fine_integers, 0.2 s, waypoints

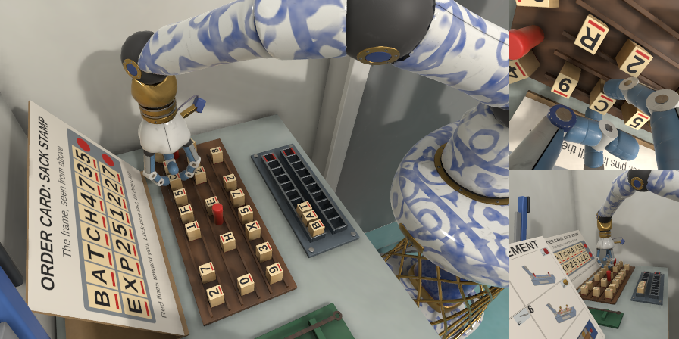R 567 -267 42, 0 -1 -100, 4 100 -1, 29, tips 0 29 102, 17 9 147, -16 9 147. Base. Camera 627 233 568, -29 -62 -73, -91 42 1
56741,-26737,4218,614,31364,-194,2892,0,2867,10244,1749,944,14651,-1647,914,14667,0,0,0

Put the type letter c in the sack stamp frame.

56690,-26813,5491,614,31364,-193,1406,0,2818,10193,1139,855,14421,-907,822,14398,6,-13,1
